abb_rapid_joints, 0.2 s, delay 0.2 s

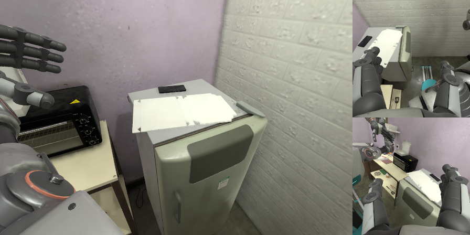R joints 70 24 -16 109 117 -78 60, 501 -53 385, -17 97 -15, 93 21 31, 126, tips 0 -75 145, 23 74 147, 0 74 147, -23 74 147. L joints 30 83 66 128 -51 109 -63, 192 359 356, 77 -38 -51, -49 -87 -9, 126, tips 0 76 145, 23 -74 147, 0 -74 147, -23 -74 147. Torso joints 881. Base. Head 37 36. Camera 119 52 447, 64 49 -59, 60 -80 0
T_ROB_R: MoveAbsJ [69.9,23.5,-16.1,108.8,117.3,-78.3,60.1], vmax, fine, tool0;
T_ROB_R: g_MoveTo 126.1;
T_ROB_R: Set_thumb [0.0,-75.3,145.1];
T_ROB_R: Set_index [23.0,73.6,146.7];
T_ROB_R: Set_middle [0.0,73.6,146.7];
T_ROB_R: Set_ring [-23.0,73.6,146.7];
T_ROB_L: MoveAbsJ [29.8,82.6,66.0,128.1,-50.8,108.8,-62.8], vmax, fine, tool0;
T_ROB_L: g_MoveTo 126.1;
T_ROB_L: Set_thumb [0.0,75.8,144.9];
T_ROB_L: Set_index [23.0,-74.1,146.5];
T_ROB_L: Set_middle [0.0,-74.1,146.5];
T_ROB_L: Set_ring [-23.0,-74.1,146.5];
Set_torso [881.3];
Set_base [0.0,0.0,0.0];
Set_head [37.2,36.0];

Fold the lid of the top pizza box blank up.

T_ROB_R: MoveAbsJ [69.8,23.6,-16.1,109.2,117.1,-78.1,60.3], vmax, fine, tool0;
T_ROB_L: MoveAbsJ [29.9,82.6,66.2,128.0,-50.6,109.0,-62.7], vmax, fine, tool0;
Set_base [64.5,-33.3,14.5];
